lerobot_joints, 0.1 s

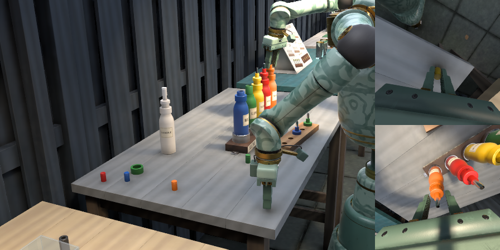R joints 103 17 -102 85 -118 92 -142, 526 -50 240, 19 2 -98, -7 100 0, 37. L joints 87 127 -132 114 84 -53 41, 68 553 24, 1 0 -100, -55 83 0, 15. Torso joints 419. Base. Camera -558 1363 593, 71 -62 -32, -67 -74 -5
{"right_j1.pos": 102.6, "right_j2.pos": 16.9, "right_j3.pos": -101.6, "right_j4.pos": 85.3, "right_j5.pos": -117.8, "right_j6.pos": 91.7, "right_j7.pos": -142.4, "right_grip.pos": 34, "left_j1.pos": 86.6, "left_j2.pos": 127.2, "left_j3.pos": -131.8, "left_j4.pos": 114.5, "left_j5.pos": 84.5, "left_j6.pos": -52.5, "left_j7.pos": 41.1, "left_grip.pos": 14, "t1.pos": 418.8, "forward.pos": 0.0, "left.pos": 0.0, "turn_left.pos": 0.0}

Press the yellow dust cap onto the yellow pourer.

{"right_j1.pos": 103.6, "right_j2.pos": 16.9, "right_j3.pos": -101.3, "right_j4.pos": 85.0, "right_j5.pos": -117.2, "right_j6.pos": 92.5, "right_j7.pos": -143.1, "right_grip.pos": 34, "left_j1.pos": 82.7, "left_j2.pos": 128.1, "left_j3.pos": -125.5, "left_j4.pos": 117.8, "left_j5.pos": 87.6, "left_j6.pos": -55.6, "left_j7.pos": 41.9, "left_grip.pos": 0, "t1.pos": 418.8, "forward.pos": 0.0, "left.pos": -0.2, "turn_left.pos": 0.0}
